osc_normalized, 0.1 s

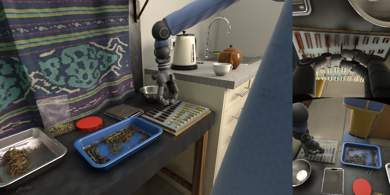R 707 -172 54, -16 -4 -99, 26 -97 0, 0, tips 0 -10 159, 15 8 161, -15 9 161. Base. Camera 49 311 385, 83 -45 -34, -49 -87 -4

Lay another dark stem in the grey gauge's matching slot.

[0.008, -0.024, -0.009, 0.000, 0.000, 0.000, 1.00, 0.000, 0.000, 0.000, 0.000, 0.000, 0.000, 0.000, 0.000, 0.000, 0.000, 0.000, 0.000]
